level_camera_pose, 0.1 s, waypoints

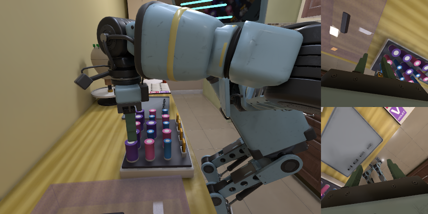R 56 194 1121, 0 100 0, 60 0 80, 70. L -75 201 344, 0 100 0, -23 0 97, 39. Base. Camera 414, -1 38 93, 100 2 0
R514549530500600500560500580070 L481550336500600500477500597039 B500500500

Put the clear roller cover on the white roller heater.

L478551323500600500482500598039
